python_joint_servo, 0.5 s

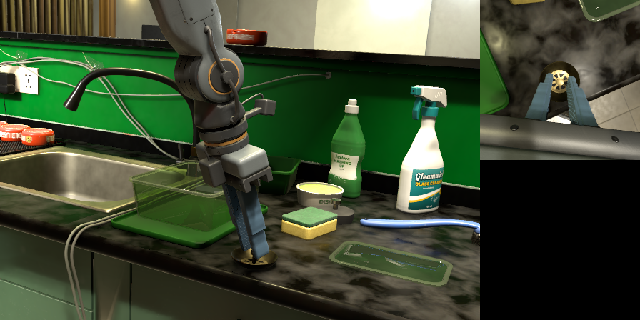R joints -14 24 132 0 5 0, 532 126 882, 32 8 -94, 25 -97 0, 25. Torso joints 655. Camera 258 -625 1180, 30 93 -20, 95 -30 6
arm.servo_j([-0.249, 0.411, 2.298, -0.001, 0.090, 0.001])
arm.gripper.move(0.025)
torso.move(0.655)

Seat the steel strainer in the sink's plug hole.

arm.servo_j([-0.249, 0.429, 2.299, 0.001, 0.071, -0.001])
